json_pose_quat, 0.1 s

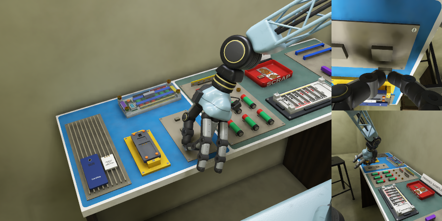R 566 2 37, 0 53 -85, -100 0 0, 1, tips 0 -13 176, 30 110 168, 0 11 178, -30 110 168. Base. Camera -24 287 670, 73 -28 -62, -40 -91 -7
{"arm": {"position": [0.566, 0.002, 0.037], "rotation": [0.196, -0.680, 0.678, 0.198], "gripper": 0.001, "thumb": [0.000, -0.013, 0.176], "index": [0.030, 0.110, 0.168], "middle": [0.000, 0.011, 0.178], "ring": [-0.030, 0.110, 0.168]}, "base": [0.000, 0.000, 0.000]}

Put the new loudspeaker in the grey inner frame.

{"arm": {"position": [0.566, 0.006, 0.040], "rotation": [0.154, -0.691, 0.689, 0.154], "gripper": 0.000, "thumb": [0.000, -0.011, 0.175], "middle": [0.000, 0.007, 0.176]}}
